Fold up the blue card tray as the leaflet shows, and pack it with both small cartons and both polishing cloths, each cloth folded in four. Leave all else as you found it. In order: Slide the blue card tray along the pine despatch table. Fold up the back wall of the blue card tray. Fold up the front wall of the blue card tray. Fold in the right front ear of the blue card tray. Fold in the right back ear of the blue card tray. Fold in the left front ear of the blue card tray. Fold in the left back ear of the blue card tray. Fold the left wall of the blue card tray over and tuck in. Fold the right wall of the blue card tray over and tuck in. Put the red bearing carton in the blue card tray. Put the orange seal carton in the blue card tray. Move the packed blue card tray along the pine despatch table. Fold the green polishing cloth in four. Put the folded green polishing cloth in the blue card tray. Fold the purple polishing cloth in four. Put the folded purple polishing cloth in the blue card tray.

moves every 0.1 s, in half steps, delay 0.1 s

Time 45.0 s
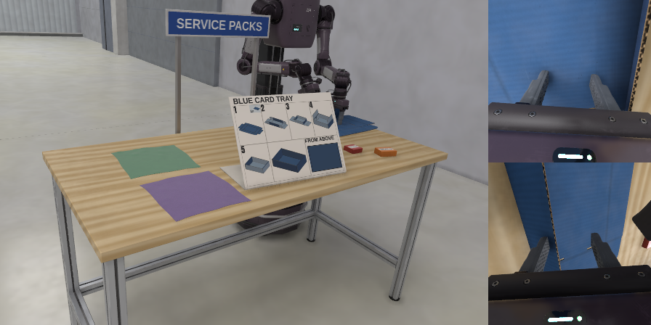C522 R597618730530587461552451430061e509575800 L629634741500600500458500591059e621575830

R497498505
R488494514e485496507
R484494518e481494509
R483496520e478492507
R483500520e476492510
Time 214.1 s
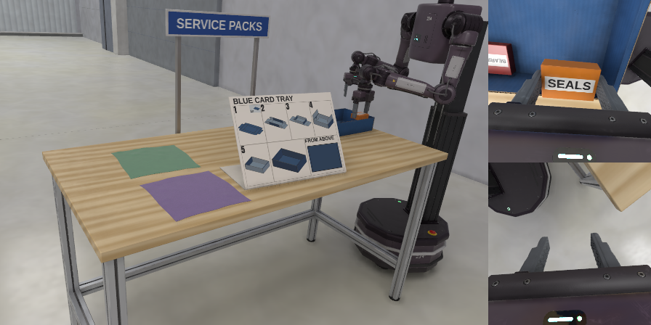C522 R660608794500600500400500506060e736575830 L651618714500600500582500557074e736578691

L503538500
L501534498
L501530498
L503528500
L503524500500500500516
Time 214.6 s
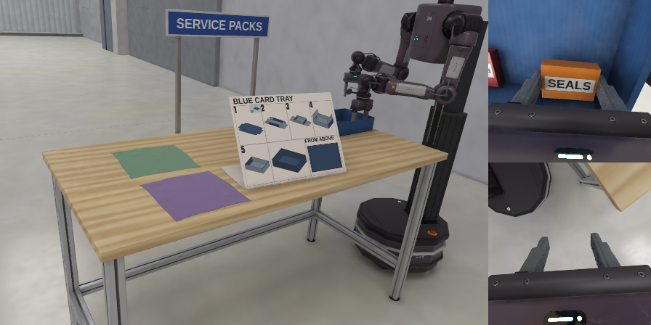C522 R660608794500600500400500506060e736575830 L651630714500600500582500557074e738578695

L503514500
hold
hold
hold
hold
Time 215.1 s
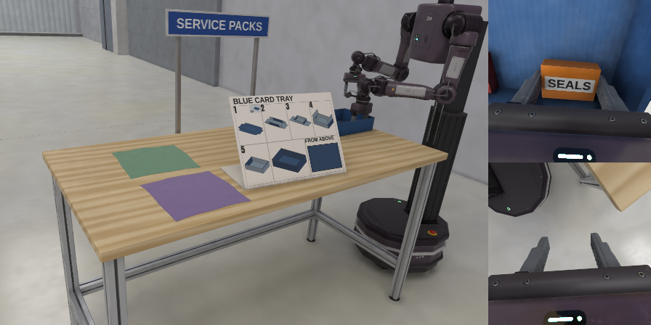C522 R660608794500600500400500506060e736575830 L651632714500600500582500557081e739578696

L501498498
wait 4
L502500497
hold
L501498498
hold
hold
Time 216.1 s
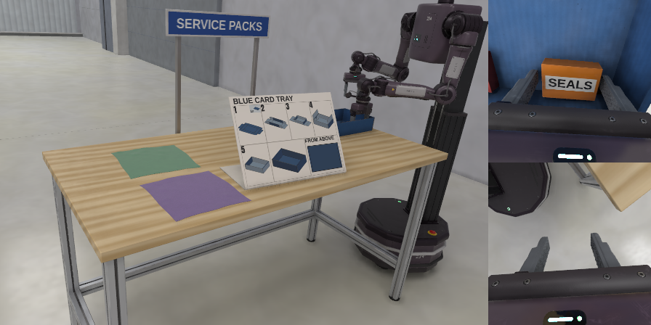C522 R660608794500600500400500506060e736575830 L651632713500600500582500557090e739578695

L503480500
L503460500
L500450500
L500446500
L501442498
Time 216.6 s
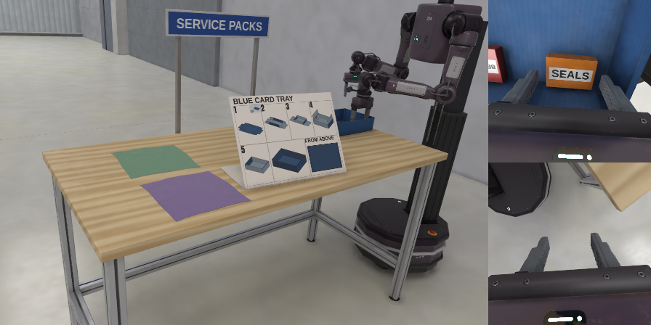C522 R660608794500600500400500506060e736575830 L651622713500600500582500557090e737578693

L501440498500500500505e481496482
L494446491500496503500e481496482
L486456478501490508500e486498485
L476468465501484513500e494498488
L470474456500480517503
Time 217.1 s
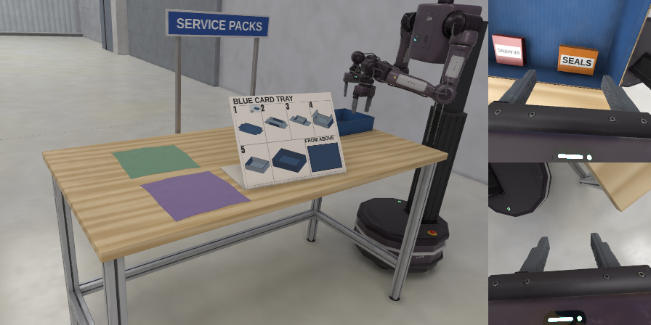C522 R660608794500600500400500506060e736575830 L648610710495600500579504561095e734577689

L466478451499478519500
R502498497500500500503 L464478450501476520503
R502498480500494500500 L464478450501476520500
R501500461500488500496 L468478452502476518500
R502500450500486500500 L473480459504474518500
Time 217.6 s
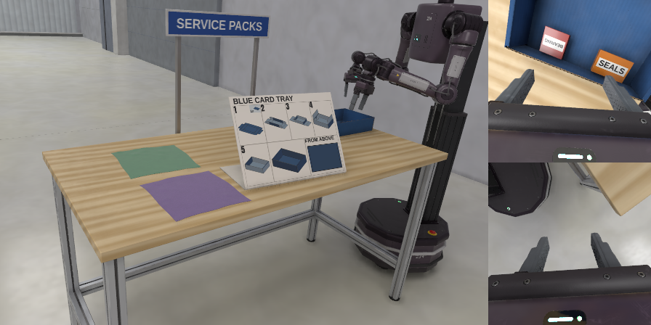C522 R660608790500600500400500501063e734575829 L637603695476597497559517579101e734577687

R501498444500486500490 L477482467507474517504
R500498438500484500500 L478482469508476516500
R500498434499482502490 L478480469508474516500
R501498430499480502500 L479480471508474516500
R501498427500478500497 L481482472508476516504
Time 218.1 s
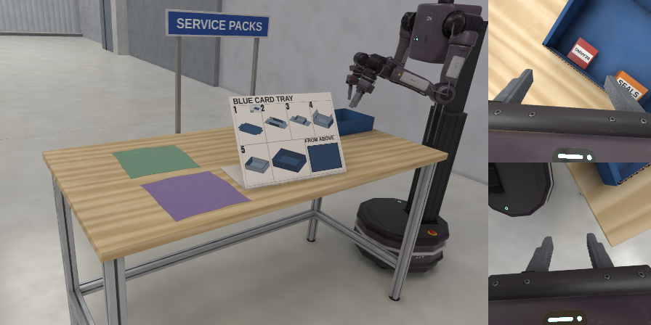C522 R659608774500600500401500487049e729576825 L631598687464593498538517591105e734577691

R499498426500480500500e462504461 L481482472507476515500
R500498424498480499496e463502459 L481482472507476515500
R500498421498478499500e468502452 L483484476507476515500
R500498421499478502496 L488488482506478512500
R501502427499476502500 L494492488510478507500
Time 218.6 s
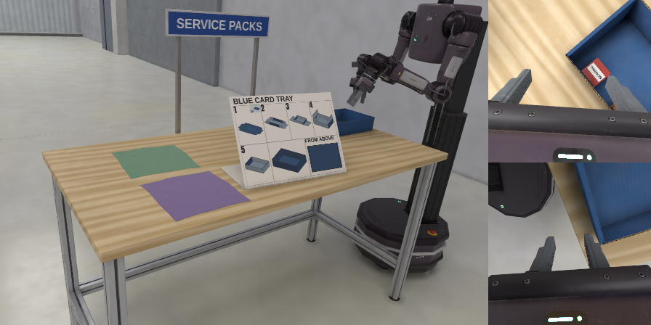C522 R658608752500600500406501466038e719577814 L625594680452588495513513598109e732577697

R501506432500476500495 L498494496512478504500
R503514441498474499500 L500498500510480503500
R503524451497472500500 L502498501509482501500
R503538468499482502500 L503498502509484501500
R503550485499492502500 L503498502509486501500
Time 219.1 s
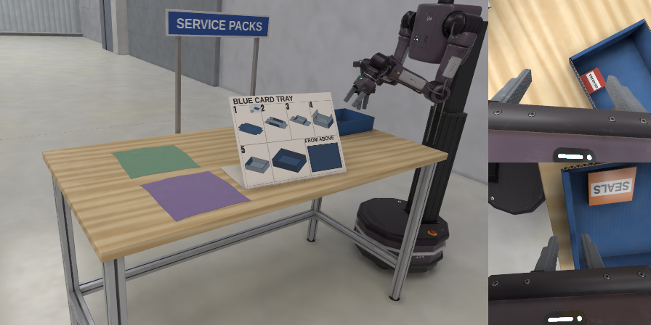C522 R658613735500600500417500445033e716576802 L624594678450587494494503600109e731577698

R502554497
R502554501 L500498503500498500500
R500550503
R500542503
R503524502
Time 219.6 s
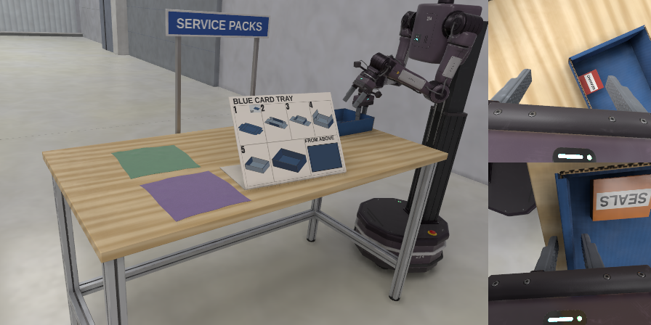C522 R658628734500600500418500443033e720577799 L624594678450587494489500599109e730577698

R502506501
hold
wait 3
L503496502
R502498504 L504496505
hold
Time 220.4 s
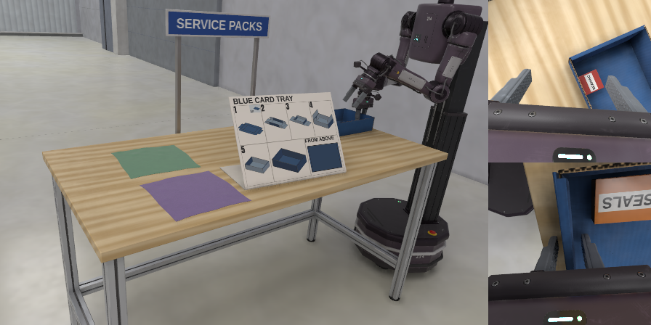C522 R658630734500600500418500443033e721577799 L624593678450587494489500599109e730577698

hold
hold
R502498501500500500467
hold
hold
L502498501
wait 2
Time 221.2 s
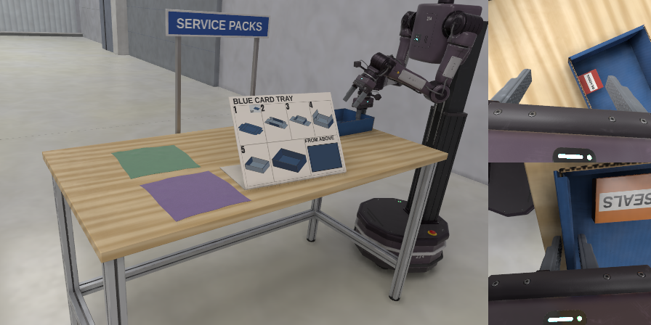C522 R658630734500600500418500443016e721577799 L624593678450587494489500599109e730577698

hold
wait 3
R502492501
R502484501
R502478501
R500474500
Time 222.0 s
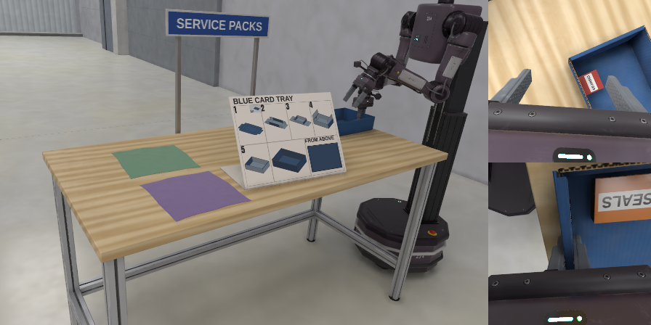C522 R659629734501600501418501443009e720577799 L624593678450587494489500599109e730577698

R502472501
R502474501
R502478501
R500480500
hold
